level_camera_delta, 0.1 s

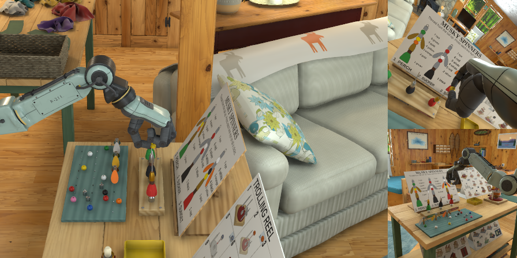R -66 798 1438, 5 100 0, 100 -5 7, 2, tips 22 39 128, 25 69 130, 8 52 82, -13 50 72. Camera 1865, 2 45 89, 100 -5 0

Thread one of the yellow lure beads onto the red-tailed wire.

R499515500500500498498t500502499i500497499m500500500r500500500
